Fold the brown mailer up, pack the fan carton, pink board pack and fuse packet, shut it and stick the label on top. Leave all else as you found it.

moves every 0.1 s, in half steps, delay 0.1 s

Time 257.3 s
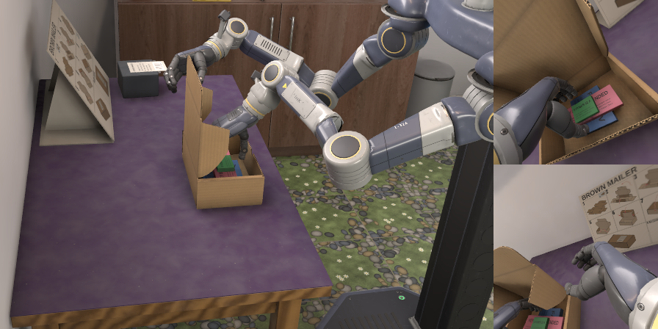C530 R477671645498544410400497501041t515518624i522575625m504575625r487575621l472577609e573686683 L506696602499600500598501522067t515494624i521412625m504412625r487412621l472410609e567659537

R497442497519480517500 L558450470516500504500
R497442493519478517500 L558468452525500506500
R501442486521482515500 L551482438534500506500
R505446477524492512500 L543490430536500506500
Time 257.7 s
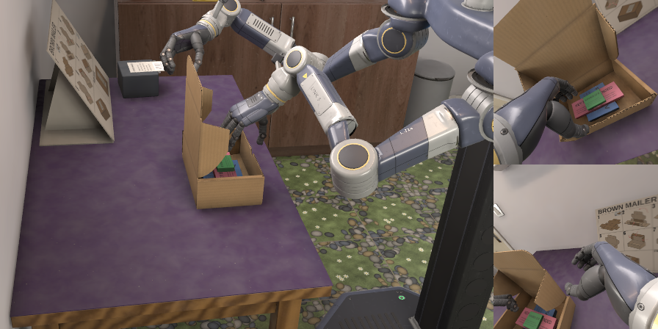C530 R476659645506557418402486484041t515518624i522575625m504574625r487575621l472577609e565675687 L517684596496599512598501522067t515494624i521412625m504412625r487412621l472410609e570661525

R510448467529502509500 L537494429537500507500e585562415
R511448461531506507500 L532496432537500509500
R513454462527506506500 L528498441531504509500
R509474478516502504500 L520500459517516514500
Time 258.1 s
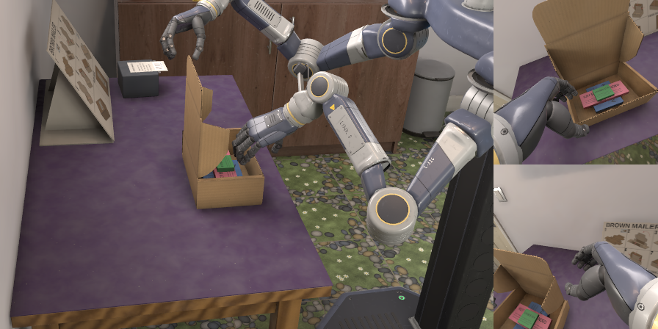C530 R477648640502573432404483479041t515518624i522575625m504575625r487575621l472577609e559667689 L525683582491592538598501522067t515494624i521412625m504412625r487412621l472410609e588675507

R504492493 L510502474504526519500
L504506482497530520500
L503508488497530522500
L501508488497530522500e543508481
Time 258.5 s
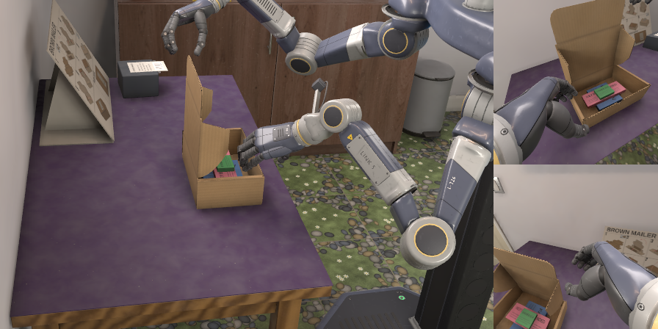C530 R478645637501578437404483478041t515518624i522575625m504574625r487575621l472577609e558664689 L527683575487588546599512505067t515494624i521412625m504412625r487412621l472410609e604683501

L503506488497530522500
L501506486497530522500
L501508486497530520500
L501508488497530520500
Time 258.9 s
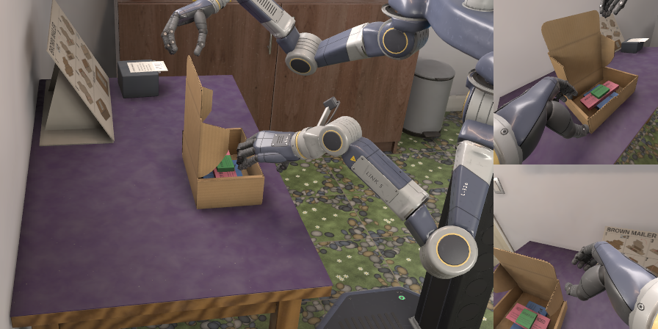C530 R478645637501578437404483478041t515518624i522575625m504575625r487575621l472577609e558664689 L527684573483586548594528483067t515494624i521412625m504412625r487412621l472410609e613684497

L501508488497530522500
L503508488497530522500
L503508488497530522500
L501508488497530522500
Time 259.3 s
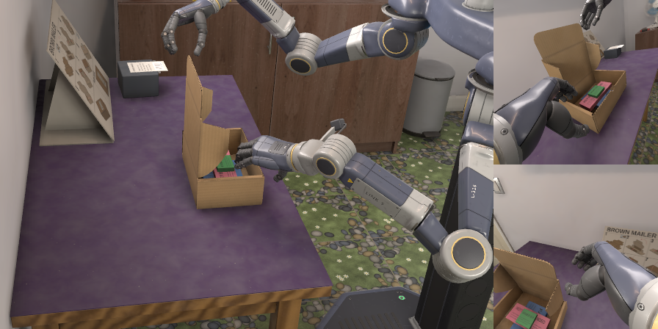C530 R478645637501578437404483478041t515518624i522575625m504575625r487575621l472577609e558664689 L526686570481585550583541462067t515494624i521412625m504412625r487412621l472410609e618684495

L501508488497530522500
L501508488497530522500
L503506488497532522500
L503506488497532522500
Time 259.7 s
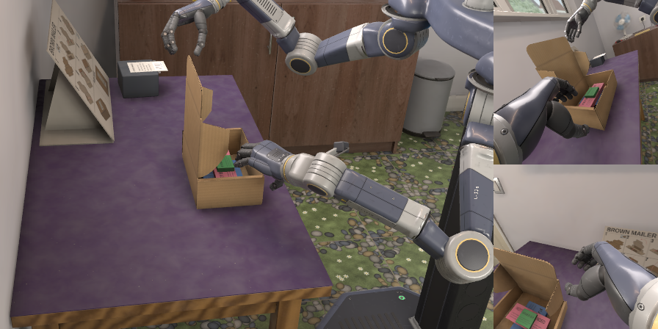C530 R478645637501578437404483478041t515518624i522575625m504575625r487575621l472577609e558664689 L526688568479582553564552444067t515494624i521412625m504412625r487412621l472410609e619685495

L501508488497530522500
L498510489497530522500
L497510493497528520500
L490516500498520516500e472492504
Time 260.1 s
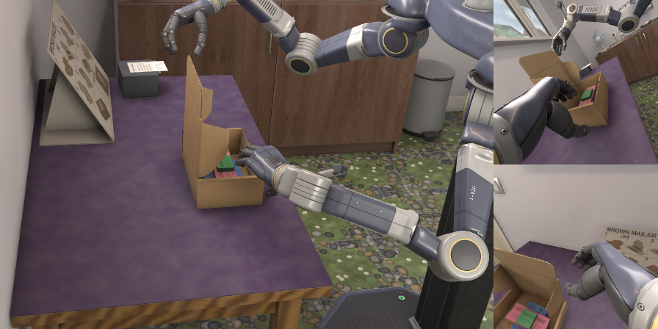C530 R478645637501578437404483478041t515518624i522575625m504575625r487575621l472577609e558664689 L526690566478580556540560430067t515494624i521412625m504412625r487412621l472410609e616686498

L482522506498512510500
L478528513499506504500
L478532515
L485534511
